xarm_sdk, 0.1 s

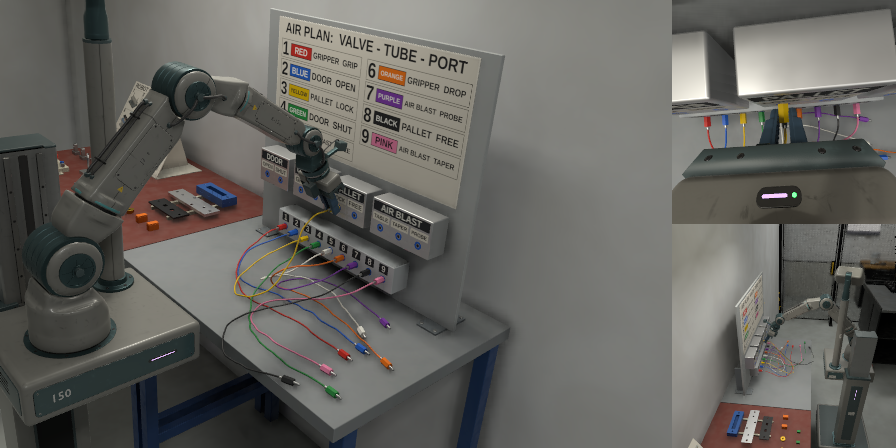R 50 687 1068, 1 49 -87, 100 -2 0, 13. Base. Camera 1134 -387 1686, -65 65 -40, 68 73 8
arm.set_servo_cartesian([49.6, 686.8, 1068.4, 179.8, -29.5, 89.2])
arm.set_gripper_position(99)
base.move(0.0, 0.0, 0.0)

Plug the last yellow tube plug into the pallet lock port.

arm.set_servo_cartesian([49.1, 686.2, 1069.1, 179.8, -29.5, 89.2])
arm.set_gripper_position(199)
